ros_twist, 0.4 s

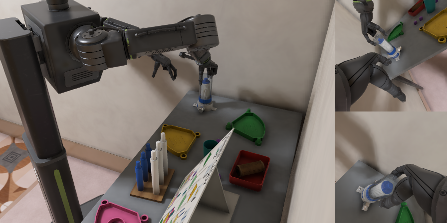R 595 -84 151, -2 -1 -100, 94 34 -3, 66, tips 12 -1 104, 20 78 105, 6 78 105, -9 34 54, -18 32 49. L 482 79 132, 0 0 -100, -64 77 0, 81, tips 13 11 103, 20 -88 105, 5 -90 105, -9 -34 55, -19 -34 49. Base. Camera -228 -1019 810, 46 69 -55, 82 -57 -3

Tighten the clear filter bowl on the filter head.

right_twist: {linear: {x: 0.006, y: -0.002, z: 0.003}, angular: {x: 0.00, y: -0.03, z: 1.29}}
right_gripper: {position: 0.066}
right_thumb: {thumb_x: 0.000, thumb_y: 0.000, thumb_z: 0.000}
right_index: {index_x: 0.000, index_y: 0.000, index_z: 0.000}
right_middle: {middle_x: 0.000, middle_y: 0.000, middle_z: 0.000}
right_ring: {ring_x: 0.000, ring_y: 0.000, ring_z: 0.004}
right_little: {little_x: 0.000, little_y: 0.000, little_z: 0.000}
left_twist: {linear: {x: 0.000, y: 0.000, z: 0.000}, angular: {x: 0.00, y: 0.00, z: 0.00}}
left_gripper: {position: 0.081}
left_thumb: {thumb_x: 0.000, thumb_y: 0.000, thumb_z: 0.000}
left_index: {index_x: 0.000, index_y: 0.000, index_z: 0.000}
left_middle: {middle_x: 0.000, middle_y: 0.000, middle_z: 0.000}
left_ring: {ring_x: 0.000, ring_y: 0.000, ring_z: 0.000}
left_little: {little_x: 0.000, little_y: 0.000, little_z: 0.000}
cmd_vel: {linear: {x: 0.000, y: 0.000}, angular: {z: 0.000}}
